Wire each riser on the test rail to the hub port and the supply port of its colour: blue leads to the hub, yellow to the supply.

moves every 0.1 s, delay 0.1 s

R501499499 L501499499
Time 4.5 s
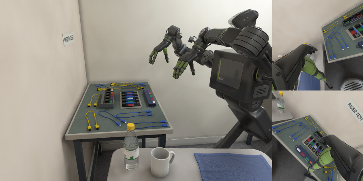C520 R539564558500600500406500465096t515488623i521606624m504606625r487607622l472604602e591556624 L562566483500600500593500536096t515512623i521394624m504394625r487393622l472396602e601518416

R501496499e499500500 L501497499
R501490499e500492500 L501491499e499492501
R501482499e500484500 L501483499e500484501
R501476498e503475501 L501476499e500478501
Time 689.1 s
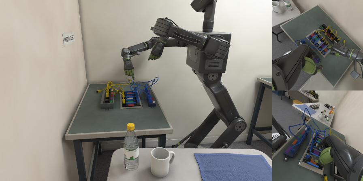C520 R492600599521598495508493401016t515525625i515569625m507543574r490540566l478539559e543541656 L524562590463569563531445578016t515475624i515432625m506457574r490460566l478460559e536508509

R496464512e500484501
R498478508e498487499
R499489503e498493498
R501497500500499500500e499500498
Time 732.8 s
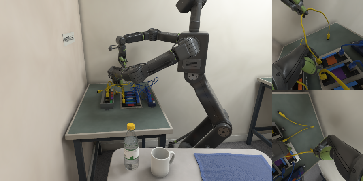C520 R475589625541588475458543580000t515540625i523549625m506552625r490543556l478542551e536526650 L471627593528596508514504401015t515474624i515431626m507457572r490459562l478461556e501570504

L501492500m500500502r500500502
L499485500r500500502
L495476499l500499501
L492469498r500501501
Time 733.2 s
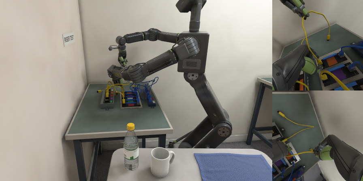C520 R475589625541588475458543580000t515540625i523549625m506552625r490543556l478542551e536526650 L471623593528596508514504401015t515475624i515432626m506457574r490459565l479461559e500568503

L490460496
R501499500 L490455494e491476498
R498501500500500501500 L492452490
R495503499500500502500 L495451486
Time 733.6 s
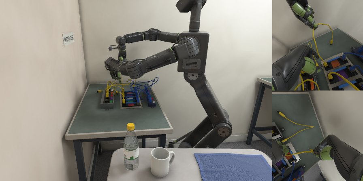C520 R475589625541588475458543580000t515540625i523549625m506552625r490543556l478542551e536526650 L466606591527596508514505401015t515475624i515432626m507457574r490460566l479461560e497559501

R490506498500499503500 L499453481
R485508498501498504500 L503455478
R481511498501498505500 L506460474
R478514498500497506500 L508465471e501483476
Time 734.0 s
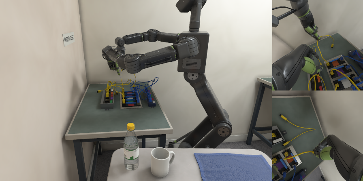C520 R469593625538589476454540579000t515540625i523549625m506552625r490543556l478542551e534529646 L466586583527596508514505401015t515475624i515432626m507457574r490460566l479461560e496551492

R477518497500497507500 L510473471499500500500
R476520497500497508500 L510478474
R477522497500497508500 L509485479
R479522497501497508500 L507490485
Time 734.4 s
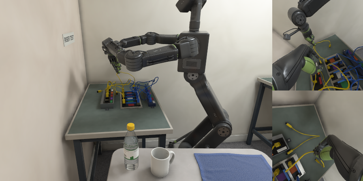C520 R458601624530593478447536577000t515540625i523549625m506552625r490543556l478542551e530535638 L469575571527596508514504401015t515475624i515432626m507457574r490460566l479461560e498546481

R481523496501497508500 L504496493
R483522496500497508500
R487520496500498507500
R490516497500499506500
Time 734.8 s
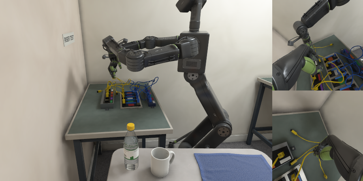C520 R449611622522596480440529574000t515540625i523549625m506552625r490543556l478542551e529543631 L470574568527596508514504401015t515475624i515432626m507457574r490460566l479461560e499546480

R494511498500499504500
R498507499500499502500 L502498500
R500503500
R501500500500500501500
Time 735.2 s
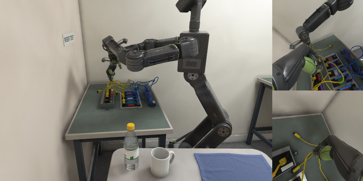C520 R446616621518596480437527573000t515540625i523549625m506552625r490543556l478542551e528546628 L470574568527596508514504401015t515475624i515432626m507457574r490460566l479461560e499546480

R502499500
hold
hold
hold
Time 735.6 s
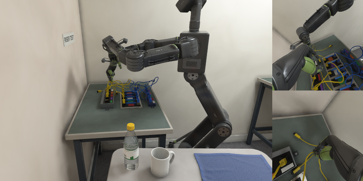C520 R446616621517597480437526573000t515540625i523549625m506552625r490543556l478542551e528546628 L470574568527596508514504401015t515475624i515432626m507457574r490460566l479461560e499546480

hold
R504498502 L502500501
L502501502
L502500502
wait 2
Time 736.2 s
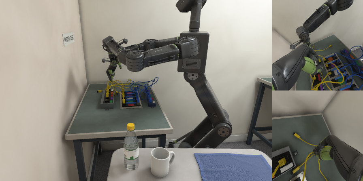C520 R446616621517596480437526573000t515540625i523549625m506552625r490543556l478542551e528545629 L470574568528596508514504401015t515475624i515432626m507457574r490460566l479461560e499546480

Rt501515495i499496498
Rt501509497i500501500m500500499r500499502l500499501
Rt500496499i500511501m500509500r500499503l500499503
Rt500487499i501518501m500515500r500498508l501497506
Rt500486499i500520500m500514501r500499505l501498507
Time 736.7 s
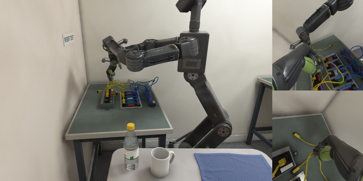C520 R446616621517596480437526573009t515535625i524558626m506561625r490541560l478540554e528546629 L470574568527596508514504401015t515475624i515432626m507457574r490460566l479461560e499546480

Ri500511499
Rt500496500i500503499m500502500r500500502
Rr500500502
Rr500500502
R503495501r500500502
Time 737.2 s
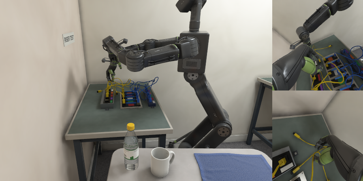C520 R446616621517596480437526573027t515526624i524568625m506568625r490541565l479539559e528546629 L470574568527596508514504401015t515475624i515432626m507457574r490460566l479461560e499546480

R503491501501501500500
R503484502502502500500
R505477503503503499500
R510467506504505499500
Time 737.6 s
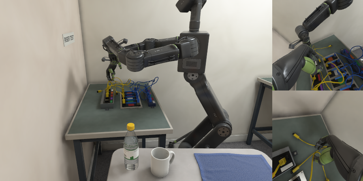C520 R447611622517597482439525575027t515526624i524568625m506568625r490541566l479539559e528542631 L470574568527596508514504401015t515475624i515432626m507457574r490460566l479461560e499546480

R518462508504506498500
R532466512505508498500
R544474515506508498500
R554485517507509497500
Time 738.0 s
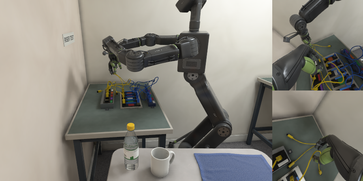C520 R456598626517598487447520583027t515526624i524568625m506568625r490541566l479539559e533531645 L470574568528596508514504401015t515475624i515432626m507457574r490460566l479461560e499546480

R565501518507511496500
R568519515508511496500
R561535509508511496500
R550544503507511496500
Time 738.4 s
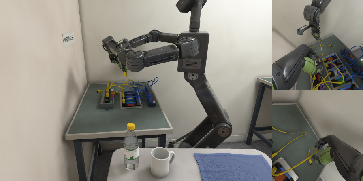C520 R482601632519598495461512591027t515526624i524568625m506568625r490541566l479539559e542531659 L471574568527596508514504401015t515475624i515432626m507457574r490460566l479461560e499546480

R538545500506509496500e499522499
R528539498505507497500
R520530498504505498500
R515521498503504499500
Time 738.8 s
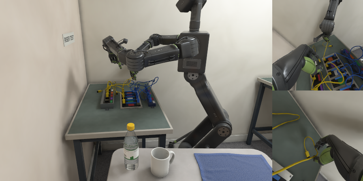C520 R497619632522598500473506596027t515526624i524568625m506568625r490541566l479539559e541540659 L470574568527596508514504401015t515475624i515432626m507457574r490460566l479461560e499546480

R509512499
R505506500501501499500
hold
hold
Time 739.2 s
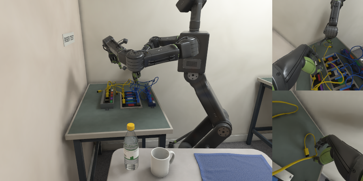C520 R500624632523597502476504597027t515526624i524568625m506568625r490541566l479539559e541543658 L471574568527596508514504401015t515475624i515432626m507457574r490460566l479461560e499546480

hold
R501499500
hold
R500499500
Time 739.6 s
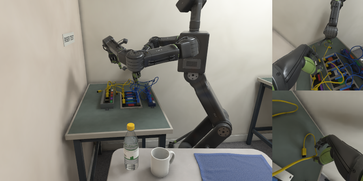C520 R500624632523597502476504597027t515526624i524568625m506568625r490541566l479539559e541543658 L470574568527596508514504401015t515475624i515432626m507457574r490460566l479461560e499546480

R499500499
hold
R501499500
hold
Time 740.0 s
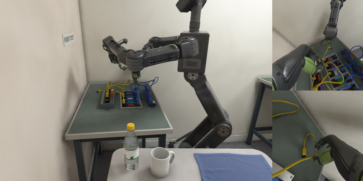C520 R499624632523597502476504597027t515526624i524568625m506568625r490541566l479539559e541543658 L470574568527596508514504401015t515475624i515432626m507457574r490460566l479461560e499546480

Rt500495500i500505500m500505500
R504499501t500491500i500509500m500510500
R507499501
R510498501
R512497499m500501500
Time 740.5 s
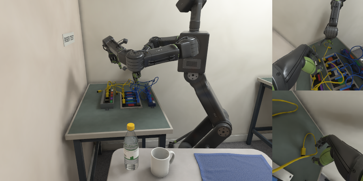C520 R501624632523597502476504597044t515518624i524576625m506577625r490541566l479539559e542543659 L470574568527596508514504401015t515475624i515432626m507457574r490460566l479461560e499546480

R513492498
R512487498
R510479497e502488504
R507473496e501482503
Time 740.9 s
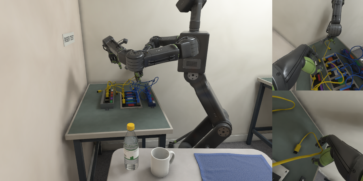C520 R506620631523597502476504597045t515517624i524577625m506577625r490541566l479539559e543540661 L470574568527596508514504401015t515475624i515432626m507457574r490460566l479461560e499546480

R503469496e500480502
R499470497e498474497
R497475498e497477495
R497483499e498486496
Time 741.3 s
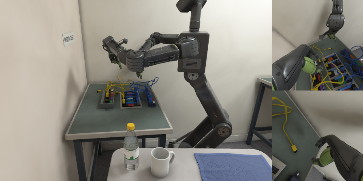C520 R506608630523597502476504597045t515517624i524577625m506577625r490541566l479539559e543530661 L470574568527596508514504401015t515475624i515432626m507457574r490460566l479461560e499546480

R499491500
R500495500
hold
hold
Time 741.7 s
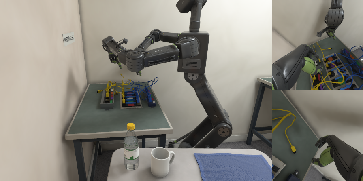C520 R505604630523597502476504597045t515517624i524577625m506577625r490541566l479539559e543528661 L470574568527596508514504401015t515475624i515432626m507457574r490460566l479461560e499547480

hold
hold
hold
hold
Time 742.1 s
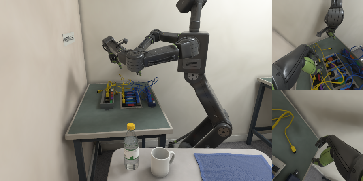C520 R505604630523597502476504597045t515517624i524577625m506577625r490541566l479539559e543528661 L470574568527596508514504401015t515475624i515432626m507457574r490460566l479461560e499547480

hold
R499501499500502502500t500505500i500496500m500495500
R497502498500504503500
R495505496501507504500t500505500i500495500m500495500
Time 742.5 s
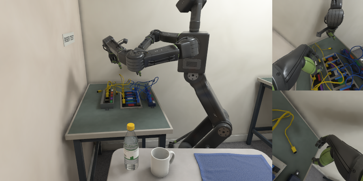C520 R504605629521598501479503598039t515520624i524574625m506574625r490541566l479539559e542529660 L470574568527596508514504401015t515475624i515432626m507457574r490460566l479461560e499547480

R493508494501510506500t500504500i500496500m500496500
R491513492501513508500i499499500m500499500
R490517491501515509500i500498500m500498500
R490521491502515509500t500503499r500500499
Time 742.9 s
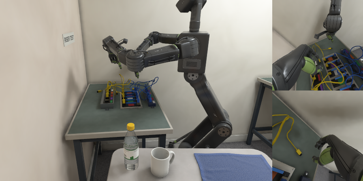C520 R500611626511599500497500600032t515524624i524571625m506571625r490541566l479539559e539534656 L470574568527596508514504401015t515475624i515432626m507457574r490460566l479461560e499547480

R490523491502515509500t500501500r500499500
R491524492501514508500t500504500i500499500m500498500
R492522493501512507500t500499500m500500501
R495517495501508505500m500501500
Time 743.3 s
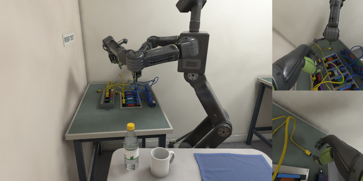C520 R495621622499600501517499599027t515526624i524569625m506569625r490540566l479539559e536543649 L470574568527596508514504401015t515475624i515432626m507457574r490460566l479461560e499547480

R497511497500505504500t500498500m500501500
R499505500500503502500
R500501500500501501500
R501500500
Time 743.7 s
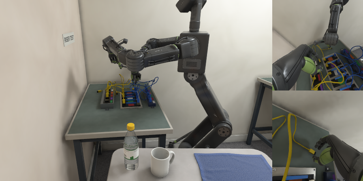C520 R493625622496600502522499598030t515524624i524569625m506570625r490540566l479539559e535545647 L470574568527596508514504401015t515475624i515432626m507457574r490460566l479461560e499547480

hold
hold
hold
R503507502500500501500
R504515503e500506498
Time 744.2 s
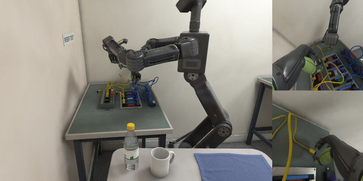C520 R493625621495600502522499598030t515524624i524569625m506570625r490540566l479539559e535546648 L470574568527596508514504401015t515475624i515432626m507457574r490460566l479461560e499547480

R504519502
R502517501
R501513501
R501508500
